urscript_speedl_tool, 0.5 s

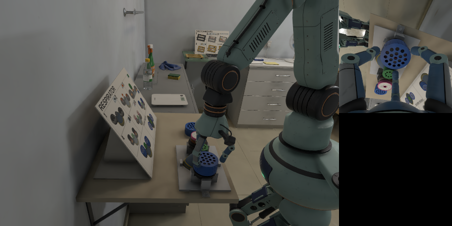R 129 393 487, -1 100 -1, -98 -1 21, 77, tips 0 -47 146, 40 23 146, -41 23 146. Base. Camera 499, 2 46 89, 100 -3 0

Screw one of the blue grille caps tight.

speedl(in_tool([0.000, 0.000, 0.000, 0.00, 0.00, -2.02]), a=5)
rq_move(116)
set_thumb([0.000, 0.000, 0.000])
set_index([0.000, 0.000, 0.000])
set_middle([0.000, 0.000, 0.000])
set_base([0.000, 0.000, 0.000])
